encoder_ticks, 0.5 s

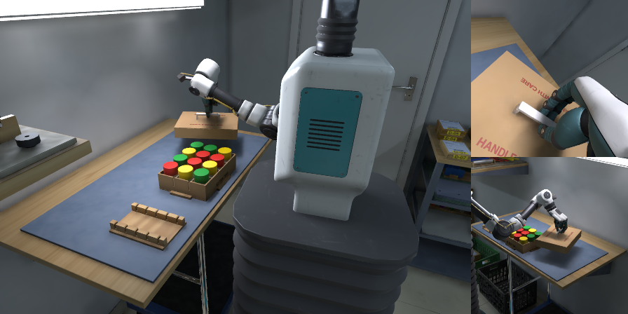R joints 24 41 92 5 -102 64, 448 -565 164, 0 0 -100, 25 -97 0, 9, tips 15 32 124, 24 56 125, 7 56 126, -10 43 56, -22 42 51. Torso joints 446. Base. Camera -1 591 603, 24 -85 -46, -96 -28 1
2317,2519,3097,2101,883,2782,9,15,32,124,24,56,125,7,56,126,-10,43,56,-22,42,51,446,0,0,2048

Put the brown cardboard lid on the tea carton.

2208,2585,3303,2238,882,2747,0,17,48,119,22,48,123,6,48,122,-10,43,56,-22,42,51,446,0,0,2048
